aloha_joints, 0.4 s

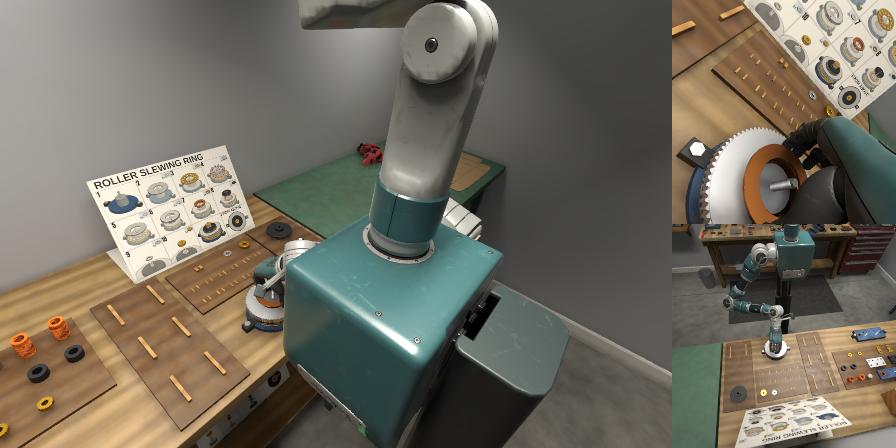R joints 13 41 -45 130 3 -89 51, 412 -132 73, 1 -15 -99, 100 1 1, 83, tips 16 -1 125, 21 96 125, 4 98 126, -12 88 121, -28 94 107. Torso joints 818. Base. Camera -78 294 757, 49 -66 -57, -75 -65 11
[0.226, 0.722, -0.787, 2.274, 0.061, -1.555, 0.894, 0.86, 0.016, -0.001, 0.125, 0.021, 0.096, 0.125, 0.004, 0.098, 0.126, -0.012, 0.088, 0.121, -0.028, 0.094, 0.107, 0.818, 0.000, 0.000, 0.000]

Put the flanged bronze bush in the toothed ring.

[0.225, 0.713, -0.802, 2.264, 0.034, -1.562, 0.891, 0.71, 0.016, 0.036, 0.123, 0.019, 0.074, 0.126, 0.005, 0.085, 0.125, -0.012, 0.087, 0.122, -0.028, 0.095, 0.107, 0.818, 0.000, 0.000, 0.000]
